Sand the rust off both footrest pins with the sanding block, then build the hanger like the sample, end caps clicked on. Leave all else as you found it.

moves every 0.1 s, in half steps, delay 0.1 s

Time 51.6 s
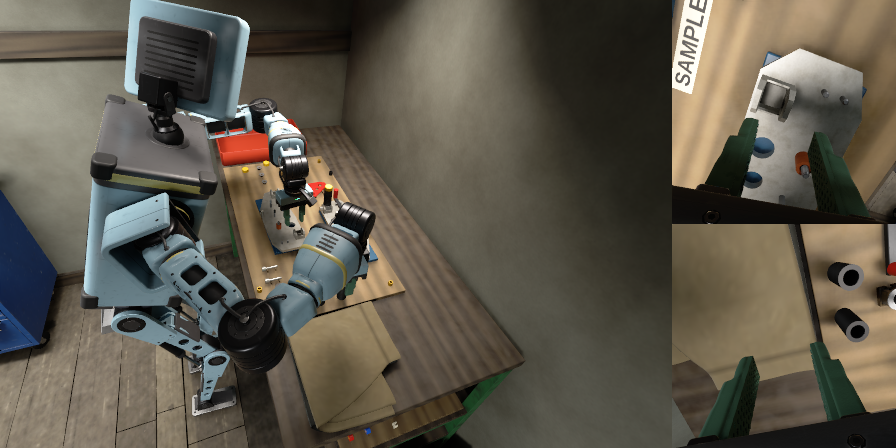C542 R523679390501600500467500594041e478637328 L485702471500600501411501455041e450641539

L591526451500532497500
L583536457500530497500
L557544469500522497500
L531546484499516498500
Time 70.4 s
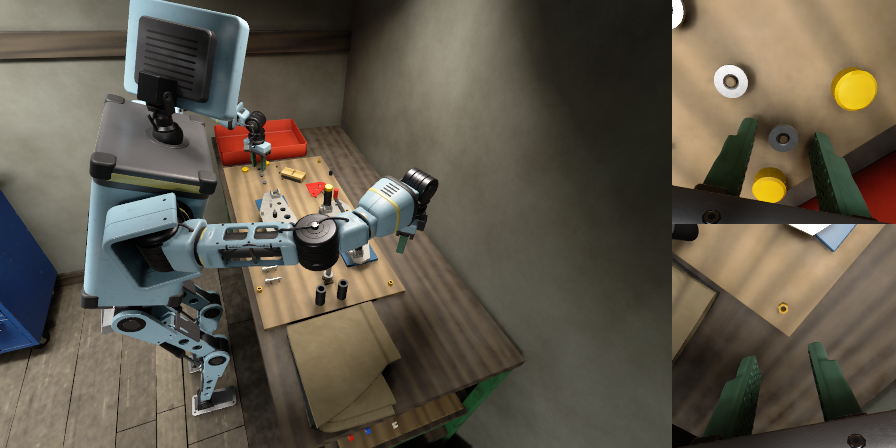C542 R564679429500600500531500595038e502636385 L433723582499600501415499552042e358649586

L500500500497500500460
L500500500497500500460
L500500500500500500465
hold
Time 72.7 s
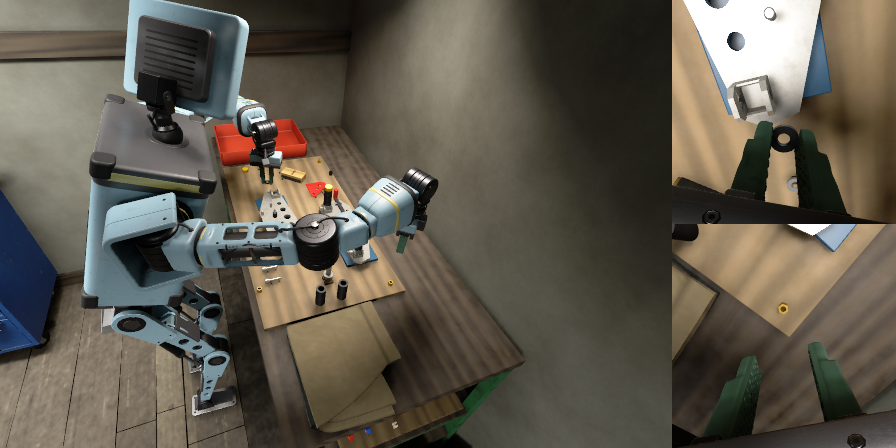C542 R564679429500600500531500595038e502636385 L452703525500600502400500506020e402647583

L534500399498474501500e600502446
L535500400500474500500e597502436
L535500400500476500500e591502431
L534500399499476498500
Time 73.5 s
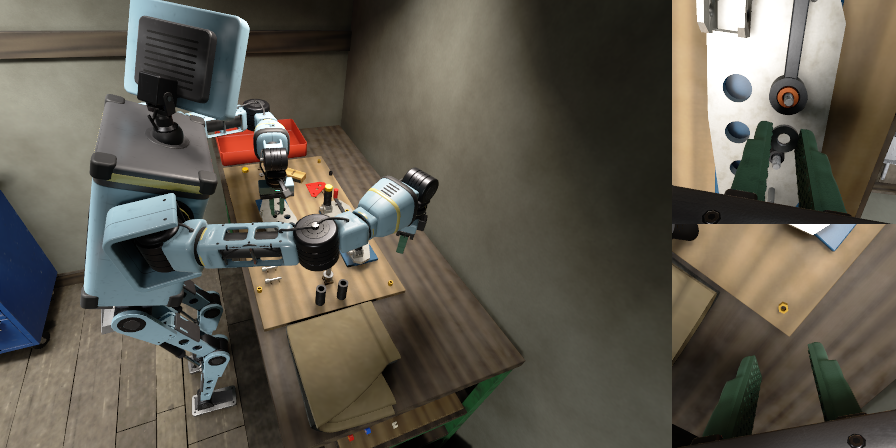C542 R564679429500600500531500595038e502636385 L467704483500600501404501471020e440648555

L504506492
L502502499499498498500
L500500500
hold
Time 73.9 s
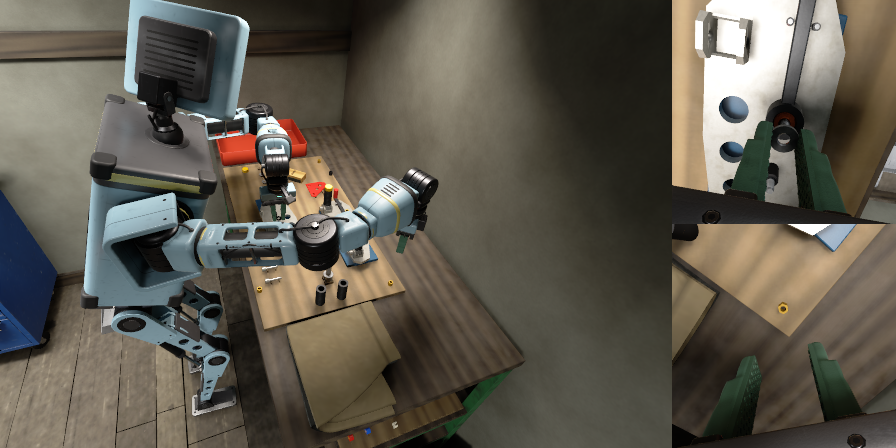C542 R564679429500600500531500595038e502636385 L468706480501600501405501468020e443650552

hold
L500512500
L500522500
L500526500
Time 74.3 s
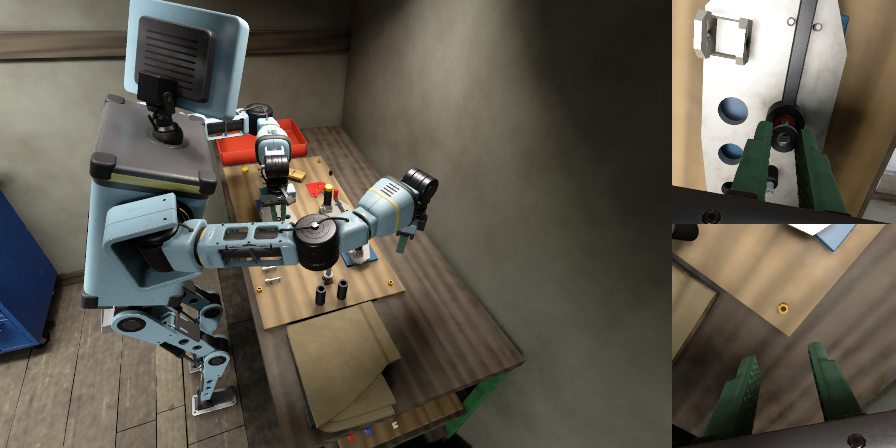C542 R564679429500600500531500595038e502636385 L468707480501600501405501468020e443650552

L500524500
L499516498
L500506500
hold
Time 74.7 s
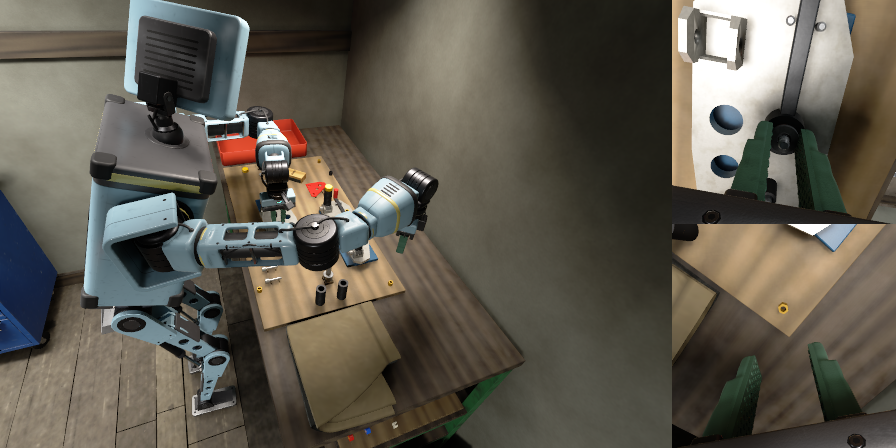C542 R564679429500600500531500595038e502636385 L468712479501600501405501468020e443653552

hold
L500500500500500500513
hold
hold
hold
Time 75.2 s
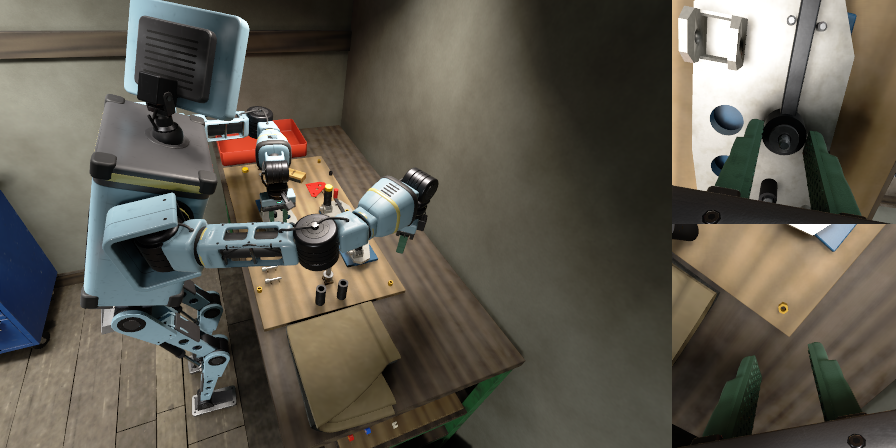C542 R564679429500600500531500595038e502636385 L468712480501600501405501468033e442653552

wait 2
R500524500 L500476507500500500508
R500550500 L500454520
R500574500 L499456551
R500588500 L499464584
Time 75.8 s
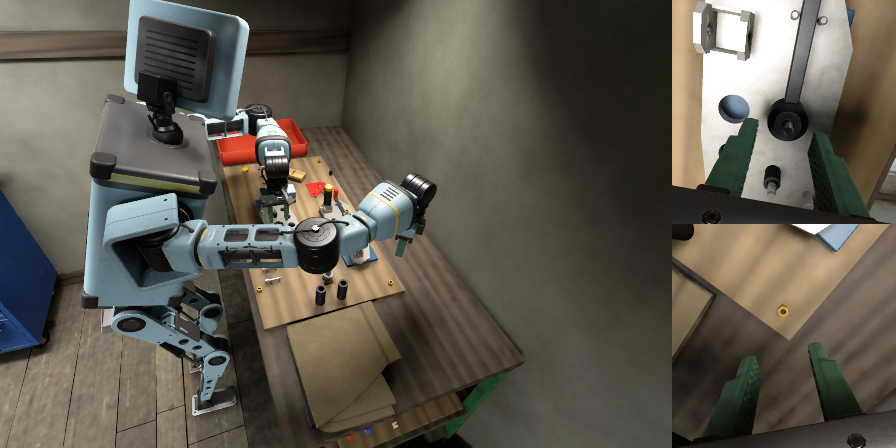C542 R564685429500600500531500595038e502638384 L468707482501600501405501468041e441650554

R500594500 L496474601e435478570
R498590501 L498478602
R500574500 L499482604
R500554500 L499484604
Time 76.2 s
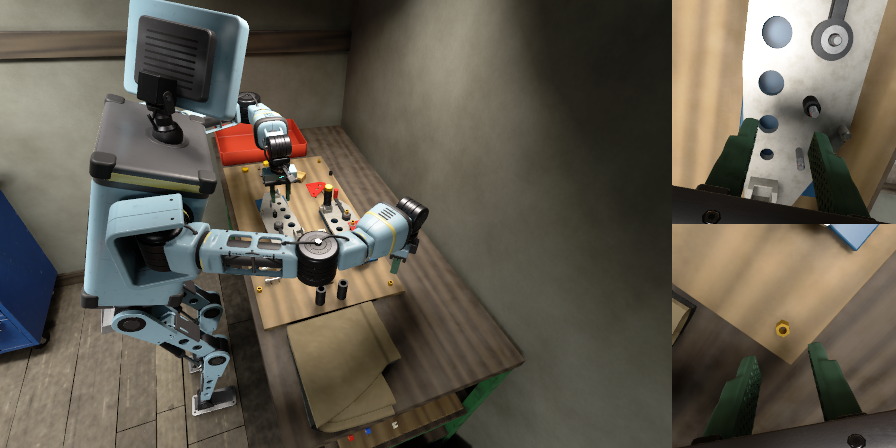C542 R564702429500600500531500595038e502648383 L467701499501600501405501468041e428646568

R500528500 L497482605
R500512500 L497482605
L499482604
R500502500 L499482604e438488527
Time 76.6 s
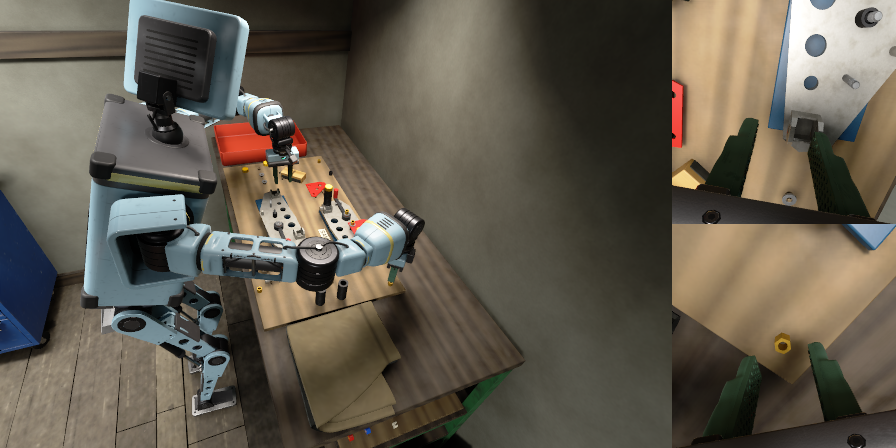C542 R564712429500600500531500595038e502652383 L467697523500600501405501468041e411645579

L499482604e440486523
L498482602
L498482602
L497482605
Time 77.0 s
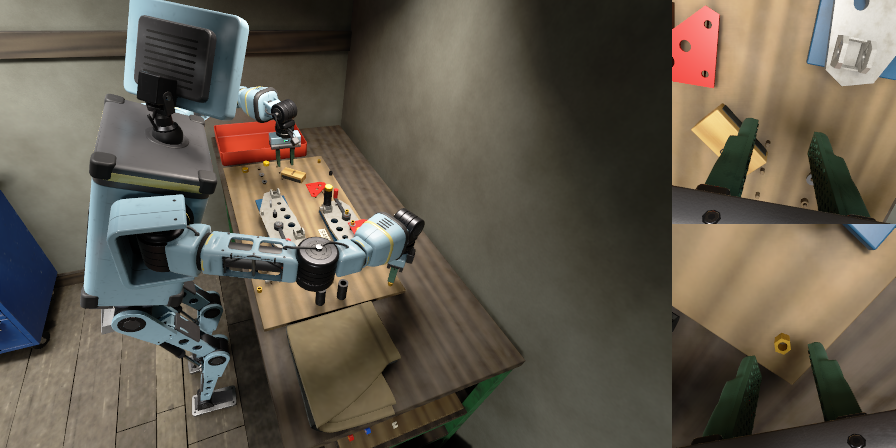C542 R564713429500600500531500595038e502652383 L466692549500600501405500468041e398643584

L497482605
L499482604
L499482604
L499482604
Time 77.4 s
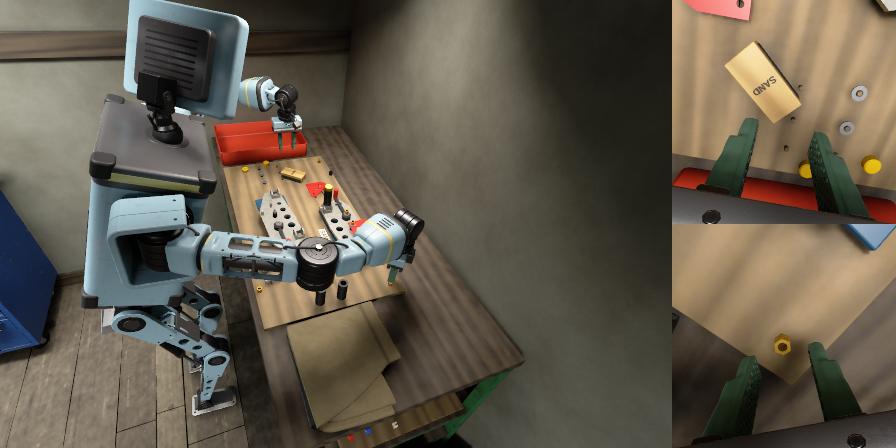C542 R564713429500600500531500595038e502652383 L466689569500600500405500468041e391643586

L499482604e496488501
L499482604
L498482602
L498482600
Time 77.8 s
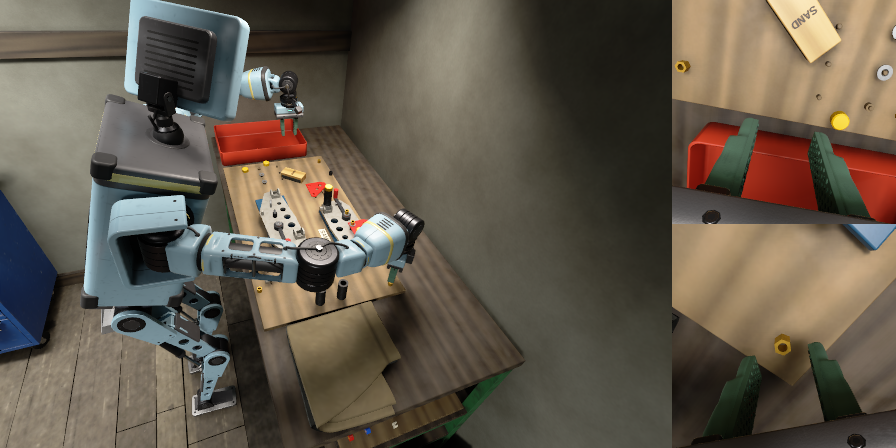C542 R564713429500600500531500595038e502652383 L465684595499600500405499468041e390641587

L499486584
L501490560
L503494533
L501496514
